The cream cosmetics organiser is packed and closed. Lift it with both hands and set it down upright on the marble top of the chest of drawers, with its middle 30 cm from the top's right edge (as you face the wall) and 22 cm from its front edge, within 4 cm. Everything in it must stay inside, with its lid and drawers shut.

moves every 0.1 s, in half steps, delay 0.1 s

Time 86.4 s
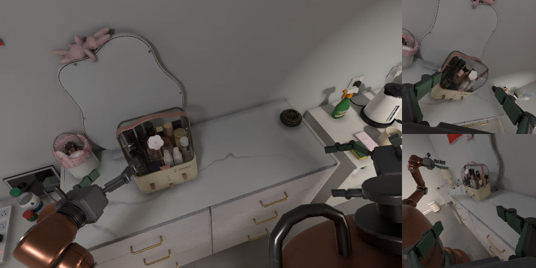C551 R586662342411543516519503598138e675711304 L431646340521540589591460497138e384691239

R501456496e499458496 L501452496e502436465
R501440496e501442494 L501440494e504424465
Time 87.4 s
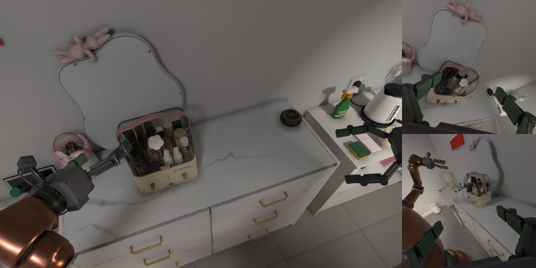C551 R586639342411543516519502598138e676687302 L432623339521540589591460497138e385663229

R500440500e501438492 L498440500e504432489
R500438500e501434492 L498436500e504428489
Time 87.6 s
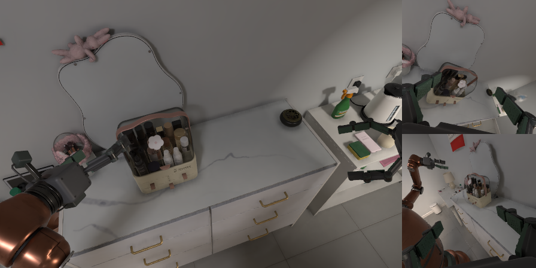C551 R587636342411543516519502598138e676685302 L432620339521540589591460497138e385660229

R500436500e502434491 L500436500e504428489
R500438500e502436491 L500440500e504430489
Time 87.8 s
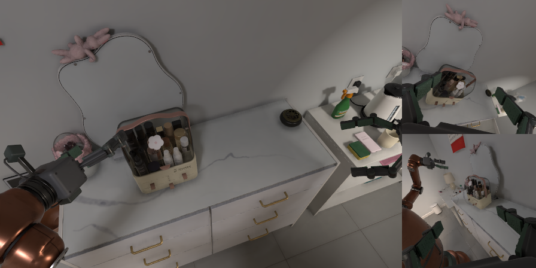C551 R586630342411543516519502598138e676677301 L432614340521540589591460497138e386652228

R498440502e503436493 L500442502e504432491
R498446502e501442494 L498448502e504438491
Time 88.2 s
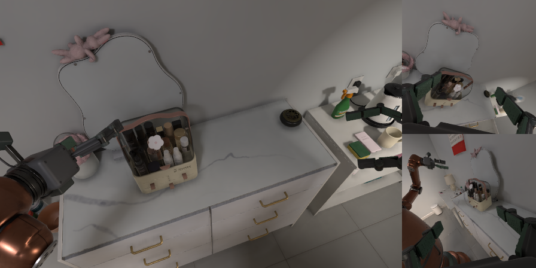C551 R586622342411543516519502598138e676670300 L432606340521540589591460497138e386645226

R500470502e501466492 L500470500e502456487
L500484500e500474490
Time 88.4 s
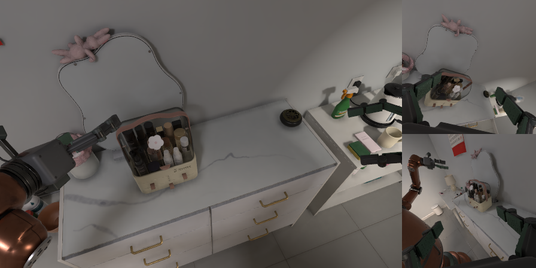C551 R586618342411543516519503598138e676665299 L431602340521540589591460497138e386639225

hold
hold
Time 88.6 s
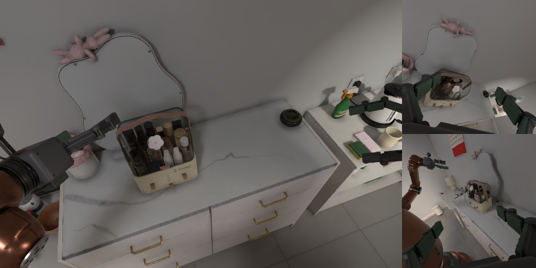C551 R586618342411543516519503598138e676664299 L432602340521541589592460497138e386637224

hold
hold
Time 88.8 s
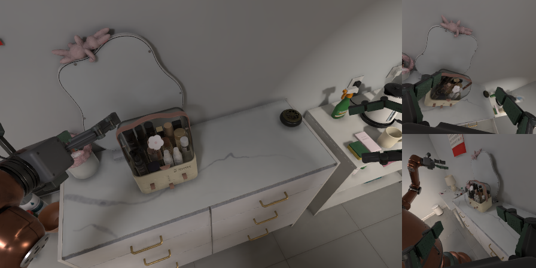C551 R586618342411543516519503598138e676664299 L431602340521541589591460497138e386637224

hold
hold
R489500504502500500460 L499502504497498496460
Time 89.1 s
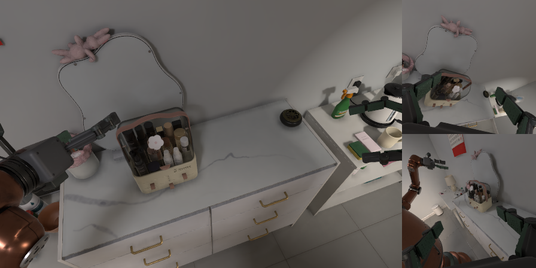C551 R586618342411543516519503598138e676664299 L431602340521541589591460497138e386637224

R476504511502498498460 L500508510494496491460
R449510522504496497460 L499516518486492480460
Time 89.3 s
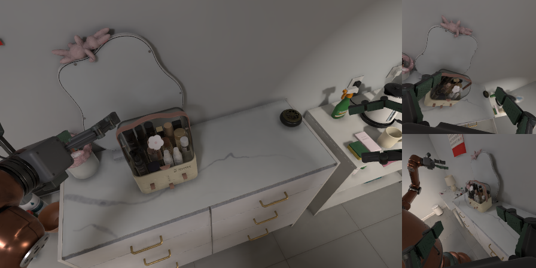C551 R585618343411543516519502598133e676663299 L431602340521541589591458498133e387637225

R425514532505492495460 L499526529479488473460
R404518542505492495460 L499532537473486466460
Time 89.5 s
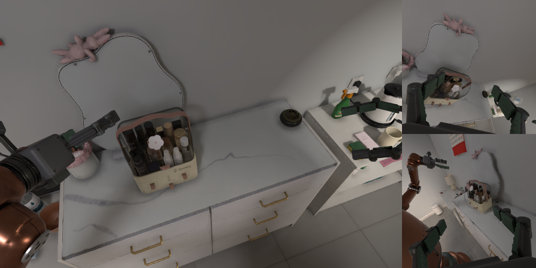C551 R581619345411544515517501599116e675662301 L431604342521544587588453502116e387637227

R395518546507490493460 L497536541471484463460
R391520549507490493460 L497538541468484459460
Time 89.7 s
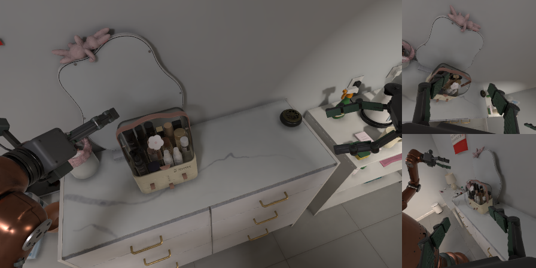C551 R573620348412545513514499599098e673658305 L431606345522548585583445510098e387636231

R389520551509490494462 L497538541468484459462
R387520551507490495500 L497538541468484459500
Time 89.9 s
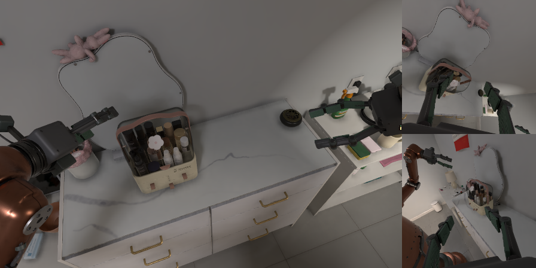C551 R567621351412547512512498599084e671657308 L431609348523552582578440516084e388636233

R387518551507490495500 L495538542468484459500
R387518551507490495500 L495538542468482459500
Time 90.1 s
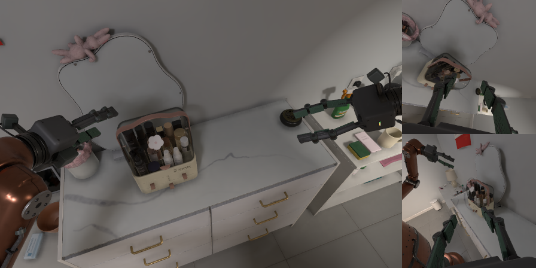C551 R556623356413548510509496600061e665653316 L431612352527557578568432526062e389636239

R387518551509490494500 L495538542468482459500
R385518550509490494500 L495536542468482459500
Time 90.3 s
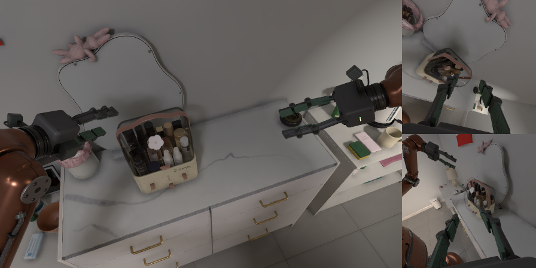C551 R548625360414550508506494600060e659652322 L430615355529560574559428535060e390636243

R385518550509490494500 L496538543468482459500
R385518550509490494500 L498536543468484459500
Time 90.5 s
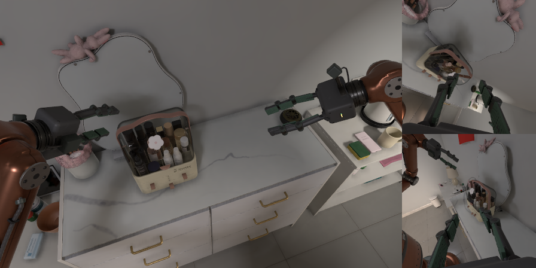C551 R542626363414551507503492600060e655652325 L430617357532562571552426542060e391636245

R385520552509490492500 L497538541468482459500
R387520551507490493500 L497536541468484459500
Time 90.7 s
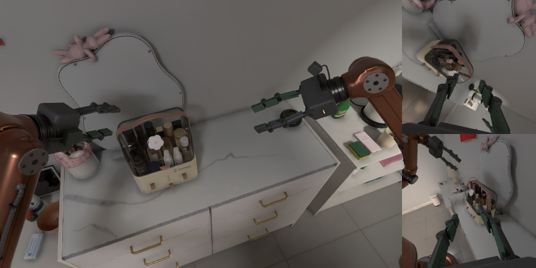C551 R531628368415552505500489599060e644651333 L430621362537565566539424552060e393637251

R387520549507490493500 L497538541468482461500
R387520549507490495500 L497536541468482461500
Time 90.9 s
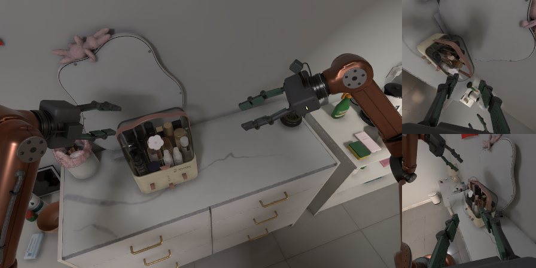C551 R523629372416554503496488599060e636650338 L430624365541566562529426560060e395637255

R385520550509490494500 L499538541468482461500
R385520550509492494500 L499538541468482459500
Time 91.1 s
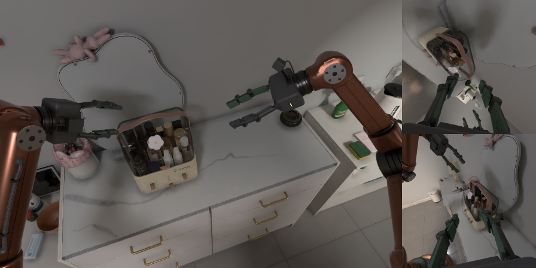C551 R514631376417555502493486599060e628649341 L429627368545567559518429568060e397637258

R385520548509492492500 L501538540470484459500
R385522550509492492500 L502536542470484459500
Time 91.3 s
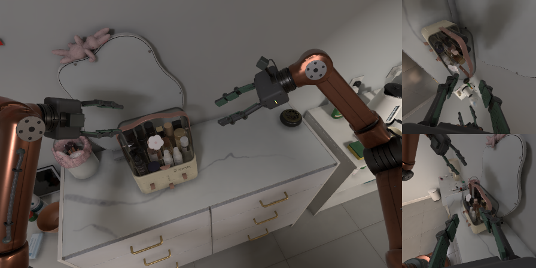C551 R506632379418557501490484598060e620647344 L429630371550567555507433574060e399638262

R387522547509490492500 L502536542470482459500
R387524547509490494500 L504538542468482459500
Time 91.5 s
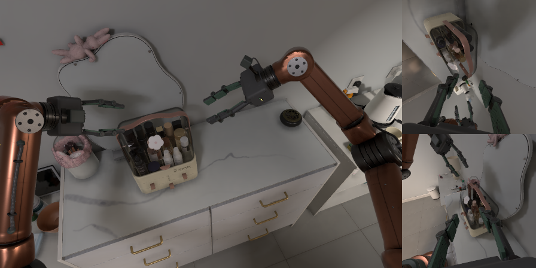C551 R497634383419559500487483598060e611645346 L429632374555565552497439579060e401639265

R387524547507490495500 L506538542468482459500
R386526545509490494500 L508538541468482459500
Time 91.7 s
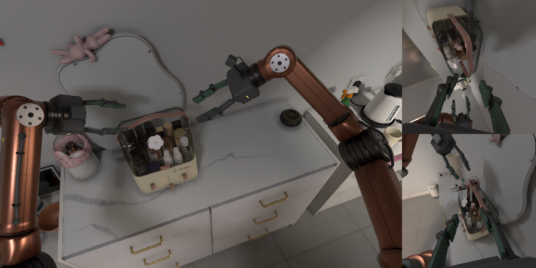C551 R489636387420560499484481597060e602644347 L430635378560563549487447584060e403639269

R386526545509490494500 L510536541468484459500
R388528543509492492500 L509536539468484461500
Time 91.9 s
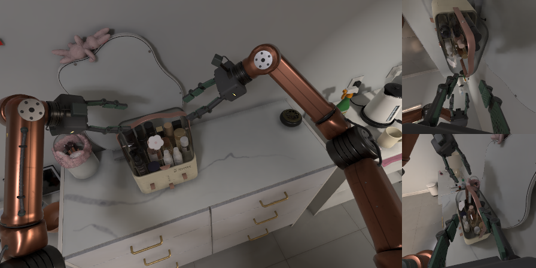C551 R482637389421561498482480596060e597642348 L430637380563561547480454586060e404639270

R393528540507492495500 L511534537471484463500
R412524530507494495500 L511528528476486470500
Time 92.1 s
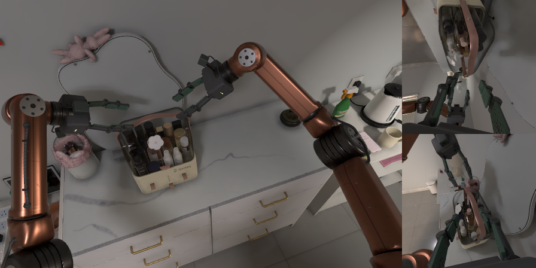C551 R474639393422563497479478595060e588640347 L431640383568558545472464589060e407640274

R435520522 L510520521482490479500
R461512511504498497500 L506510513490494488500
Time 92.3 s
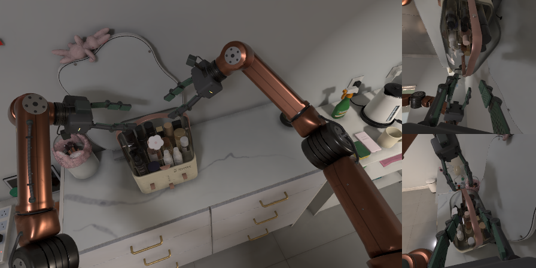C551 R466641396423564496476477594060e575636345 L432643386571555544465474590060e410640278

hold
hold
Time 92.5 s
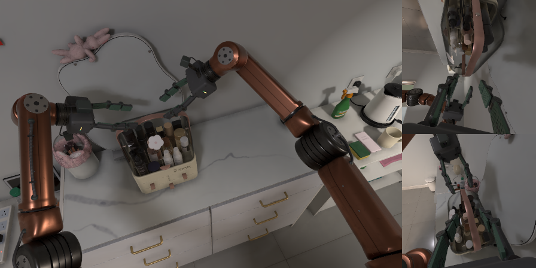C551 R464642396424565496475477594060e572635345 L432644387572554543464476590060e411640279

hold
hold
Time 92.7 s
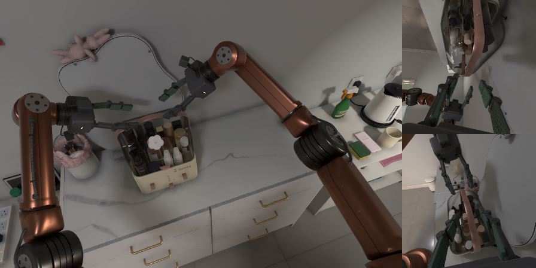C551 R463642396424565496475477594060e572635345 L432644387572554543464477590060e411640279

hold
hold
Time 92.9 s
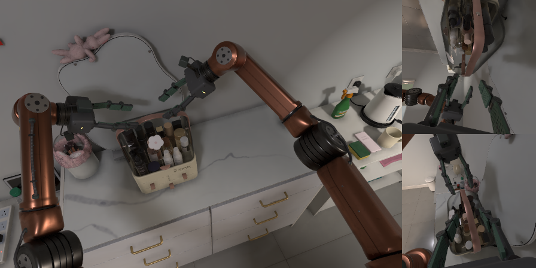C551 R463642396424565496476477594060e572635345 L432644387572554543464477590060e411640279

hold
hold
R502498500 L500498498
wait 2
R492510499 L511510504
R480524500 L520522511
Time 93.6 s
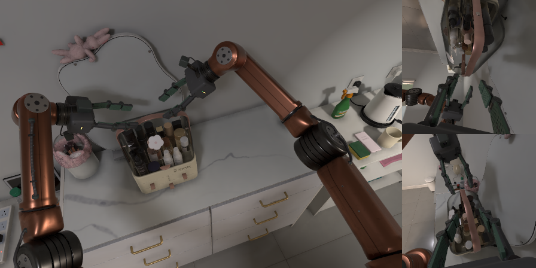C551 R463642397424564496476477594060e572635345 L432644387572554543464476590060e411640279

R465544498 L532538519
R457554498 L537548524e507526507
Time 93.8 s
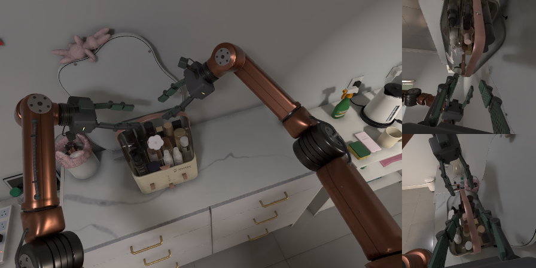C551 R462644397424565496476477594060e571635344 L434645387572554543464476590060e411641279

R461550497 L535544522
R469536500 L528532517
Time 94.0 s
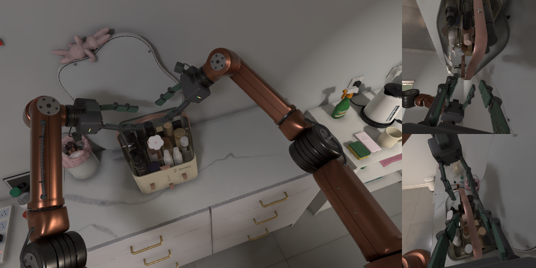C551 R458649397424565496476477594060e568637343 L437650390572554543464477590060e412644280

R483520497 L518518509
hold
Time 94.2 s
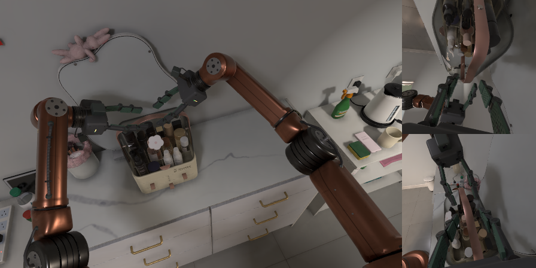C551 R456652396424565496475477594060e566638343 L439652391572554543464477590060e412645280

R498504498
hold
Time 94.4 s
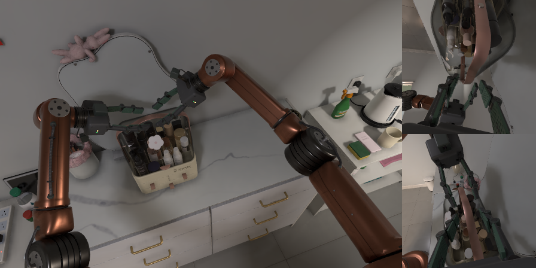C551 R456652396424565496476477594060e566639343 L439652391572554543464477590060e412645280

hold
hold
R500498500500500500460 L502500500500500500460
